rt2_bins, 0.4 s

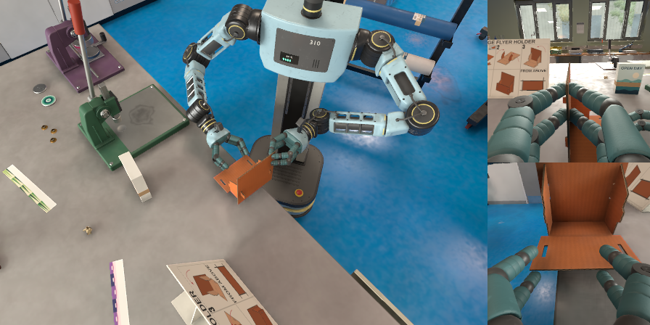R 469 -134 38, 51 79 -34, 84 -55 0, 73, tips 19 -44 131, 19 45 131, -19 45 131, -19 -45 131. L 502 2 163, 86 -51 1, -51 -86 -3, 0, tips 19 5 131, 19 -8 131, -19 -7 130, -19 6 130. Base. Camera 1109 90 1060, -52 -16 -84, -30 96 1

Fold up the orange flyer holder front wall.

0 134 137 138 128 128 128 90 128 128 128 128 128 128 128 128 128 128 128 128 128 128 108 128 128 128 255 128 128 128 128 128 128 128 128 128 128 128 128 128 128 128
